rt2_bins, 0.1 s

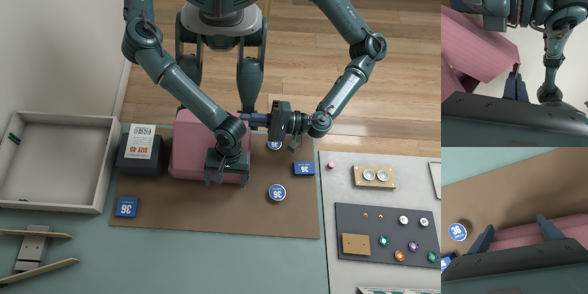R 591 50 66, 26 -1 -96, -3 -100 1, 90. L 436 93 163, -3 -100 -1, -41 0 91, 2. Base. Camera 888 41 926, -43 -1 -90, -6 100 2

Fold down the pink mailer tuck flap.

0 128 128 128 129 126 128 48 129 128 126 128 115 129 255 128 128 128
